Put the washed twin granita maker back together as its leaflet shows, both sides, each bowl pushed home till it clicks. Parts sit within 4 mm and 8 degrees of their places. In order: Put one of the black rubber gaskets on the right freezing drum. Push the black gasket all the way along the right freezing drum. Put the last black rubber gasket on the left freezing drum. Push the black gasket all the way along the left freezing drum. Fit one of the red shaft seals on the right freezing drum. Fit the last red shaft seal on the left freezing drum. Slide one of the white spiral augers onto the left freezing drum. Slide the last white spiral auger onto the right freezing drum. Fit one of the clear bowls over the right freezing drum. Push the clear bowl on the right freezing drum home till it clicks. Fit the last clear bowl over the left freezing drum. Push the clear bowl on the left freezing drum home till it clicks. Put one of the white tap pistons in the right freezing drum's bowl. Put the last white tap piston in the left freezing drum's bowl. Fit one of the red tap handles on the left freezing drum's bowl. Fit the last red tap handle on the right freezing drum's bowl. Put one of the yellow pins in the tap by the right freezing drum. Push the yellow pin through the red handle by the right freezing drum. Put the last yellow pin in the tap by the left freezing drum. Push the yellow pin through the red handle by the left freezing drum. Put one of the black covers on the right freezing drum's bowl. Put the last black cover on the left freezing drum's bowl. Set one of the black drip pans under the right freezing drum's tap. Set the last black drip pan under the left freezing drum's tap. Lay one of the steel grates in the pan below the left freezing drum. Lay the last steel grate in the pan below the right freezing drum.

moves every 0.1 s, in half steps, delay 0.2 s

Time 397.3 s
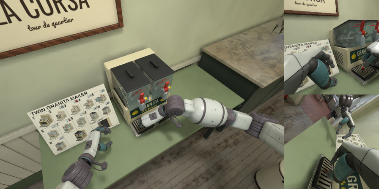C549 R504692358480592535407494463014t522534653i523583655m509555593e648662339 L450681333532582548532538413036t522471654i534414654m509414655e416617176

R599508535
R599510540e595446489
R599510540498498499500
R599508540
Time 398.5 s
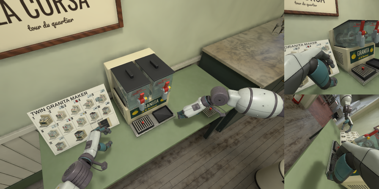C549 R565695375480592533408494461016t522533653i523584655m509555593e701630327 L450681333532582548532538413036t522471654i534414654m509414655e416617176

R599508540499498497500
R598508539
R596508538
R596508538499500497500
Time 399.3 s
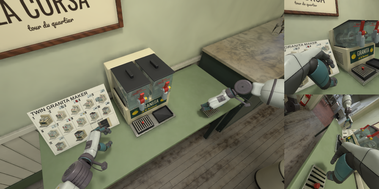C549 R606698392480593532409495459016t522533653i523584655m509555593e717608318 L450681333532582548532538413036t522471654i534414654m509414655e416617176

R525504512
hold
hold
hold
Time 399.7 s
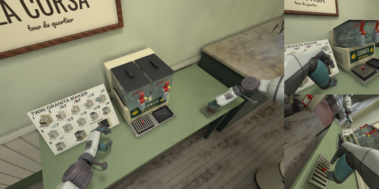C549 R618699396480593532409495459016t522533653i523584655m509555593e719603317 L450681333532582548532538413036t522471654i534414654m509414655e416617176

R501500498
R501502498
R500520500e495508504
R498538499
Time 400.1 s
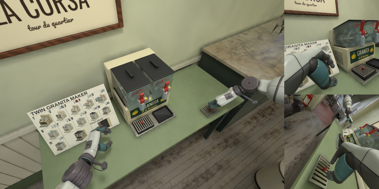C549 R618699396481593532409495459016t522533653i523584655m509555593e719603317 L450681333532582548532538413036t522471654i534414654m509414655e416617176

R499540502
R500534500
R500518500
hold
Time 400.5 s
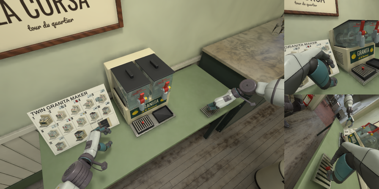C549 R618705396481593532409495459016t522533653i523584655m509555593e718607318 L450682333532582548532538413036t522471654i534414654m509414655e416617176

Rt501502500i500497500
Rt501504500i500496500
Ri500496500
Ri501496500
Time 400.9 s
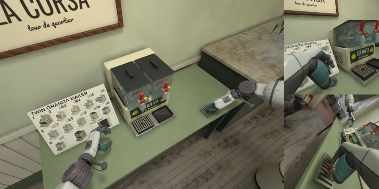C549 R618707396481593532409496459015t520533653i523583655m509555593e717608318 L450681332532582548532538413036t522471654i534414654m509414655e416617176

Rt502504500i501496500
Ri501495500
R500504500498500499500t501503500i500495500
Rt501503501i500494500
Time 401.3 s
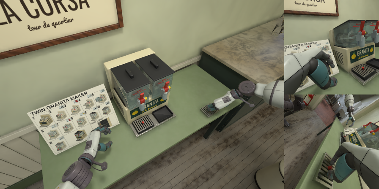C549 R618707396481593532409496459011t520536653i523579655m509555593e717608318 L450681333532582548532538413036t522471654i534414654m509414655e416617176

Rt501503501i501494500
Rt501504500i501492499
Rt501506500i501493500
Rt501504499i501495499
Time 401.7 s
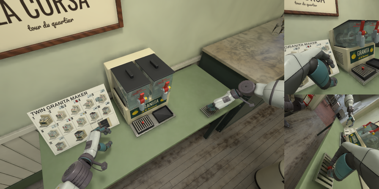C549 R618707396481593532409495459004t521540654i524574656m509555593e717608318 L450681332532582548532538413036t522471654i534414654m509414655e416617176

Rt501511497i502489496m500500497
Rt502518494i503482493m500499496
Rt502520493i503480492m500499496
Rt503520493i504479492m500500496
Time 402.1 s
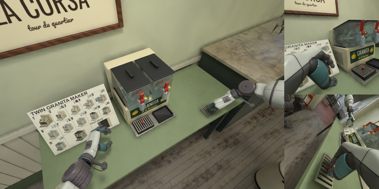C549 R618706396481593532409495459001t521542654i524572656m509555592e717608318 L450681332532582548532538413036t522471654i534414654m509414655e416617176

R501500498m500500496
R501488498m500500496
R500474500
R501460503t502517495i502482494m500500496
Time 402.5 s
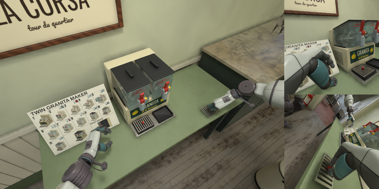C549 R618706396481593532409495459000t522543653i525571655m509554587e717608318 L450681333532582548532538413036t522471654i534414654m509414655e416617176

R500458500t501511497i501488496m500500496
R498462499t501513496i501486495m500500496
R500472500t502515495i502484494m500501497
Rt503517495i503482494
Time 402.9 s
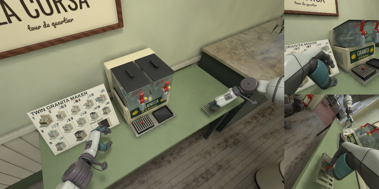C549 R618700396481593532409496459000t521543653i525571656m509554582e718603317 L450681333532582548532538413036t522471654i534414654m509414655e416617176

Rt503519494i503481493m500501499
R500500500t503520493i503480492
hold
hold
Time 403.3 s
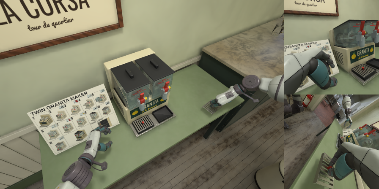C549 R618696396481593532409496459000t520542653i525570656m509555579e719601317 L450681333532582548532538413036t522471654i534414654m509414655e416617176

hold
R499500497
hold
hold
